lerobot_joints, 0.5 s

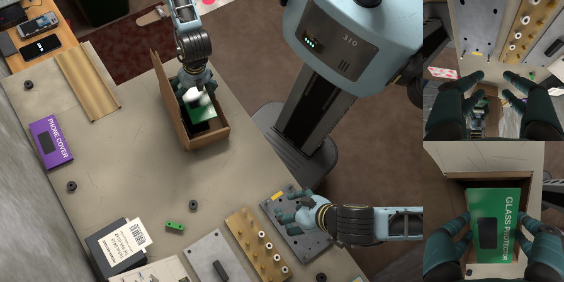R joints 106 69 -119 134 84 -75 -92, 349 -230 91, 1 0 -100, -91 41 -1, 70, tips 19 -42 131, 19 44 131, -19 44 131, -19 -42 131. L joints 68 66 -65 112 104 -78 -138, 441 189 172, 0 -47 -88, 100 0 0, 30, tips 19 23 131, 19 -23 131, -19 -23 131, -19 23 131. Torso joints 703. Base. Camera 767 175 1114, -31 -24 -92, -70 71 5
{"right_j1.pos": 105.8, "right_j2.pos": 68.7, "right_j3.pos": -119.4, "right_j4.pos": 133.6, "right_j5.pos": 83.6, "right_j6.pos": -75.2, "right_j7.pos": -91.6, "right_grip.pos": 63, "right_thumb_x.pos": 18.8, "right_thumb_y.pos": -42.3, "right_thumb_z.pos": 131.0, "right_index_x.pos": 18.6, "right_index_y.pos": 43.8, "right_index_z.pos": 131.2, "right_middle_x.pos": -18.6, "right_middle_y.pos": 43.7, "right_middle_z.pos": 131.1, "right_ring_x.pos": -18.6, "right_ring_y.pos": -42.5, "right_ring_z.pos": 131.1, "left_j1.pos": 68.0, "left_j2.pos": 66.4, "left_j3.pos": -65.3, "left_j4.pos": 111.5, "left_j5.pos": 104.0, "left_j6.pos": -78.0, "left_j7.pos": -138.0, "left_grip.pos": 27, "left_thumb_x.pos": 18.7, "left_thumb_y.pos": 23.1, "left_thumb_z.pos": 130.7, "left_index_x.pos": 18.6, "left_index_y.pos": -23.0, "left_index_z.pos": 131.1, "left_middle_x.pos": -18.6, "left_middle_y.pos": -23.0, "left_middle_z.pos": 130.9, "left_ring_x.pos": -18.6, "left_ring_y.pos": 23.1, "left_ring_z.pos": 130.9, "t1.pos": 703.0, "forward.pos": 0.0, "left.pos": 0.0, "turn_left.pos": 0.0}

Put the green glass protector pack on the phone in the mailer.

{"right_j1.pos": 98.0, "right_j2.pos": 63.7, "right_j3.pos": -122.3, "right_j4.pos": 128.0, "right_j5.pos": 76.4, "right_j6.pos": -67.8, "right_j7.pos": -90.4, "right_grip.pos": 50, "right_thumb_x.pos": 18.7, "right_thumb_y.pos": -34.0, "right_thumb_z.pos": 130.1, "right_index_x.pos": 18.6, "right_index_y.pos": 30.4, "right_index_z.pos": 130.2, "right_middle_x.pos": -18.6, "right_middle_y.pos": 30.4, "right_middle_z.pos": 130.3, "right_ring_x.pos": -18.6, "right_ring_y.pos": -29.1, "right_ring_z.pos": 130.2, "left_j1.pos": 68.0, "left_j2.pos": 66.3, "left_j3.pos": -65.3, "left_j4.pos": 111.5, "left_j5.pos": 104.0, "left_j6.pos": -78.0, "left_j7.pos": -138.1, "left_grip.pos": 27, "left_thumb_x.pos": 18.7, "left_thumb_y.pos": 23.3, "left_thumb_z.pos": 130.8, "left_index_x.pos": 18.6, "left_index_y.pos": -22.8, "left_index_z.pos": 131.5, "left_middle_x.pos": -18.6, "left_middle_y.pos": -22.6, "left_middle_z.pos": 130.9, "left_ring_x.pos": -18.6, "left_ring_y.pos": 23.1, "left_ring_z.pos": 130.6, "t1.pos": 703.0, "forward.pos": -0.1, "left.pos": 0.1, "turn_left.pos": 0.0}
